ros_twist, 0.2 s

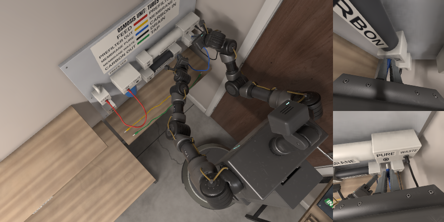R 693 -220 1223, 69 -7 -72, 7 -98 17, 9. L 725 -151 1056, 72 -54 -43, 5 -59 81, 9. Base. Camera 195 398 2321, 23 -20 -95, -64 -77 1

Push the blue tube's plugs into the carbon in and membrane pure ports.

right_twist: {linear: {x: 0.000, y: 0.000, z: 0.000}, angular: {x: 0.00, y: 0.00, z: 0.00}}
right_gripper: {position: 0.000}
left_twist: {linear: {x: -0.019, y: -0.009, z: 0.000}, angular: {x: -0.01, y: 0.01, z: -0.07}}
left_gripper: {position: 0.000}
cmd_vel: {linear: {x: 0.000, y: 0.000}, angular: {z: 0.00}}
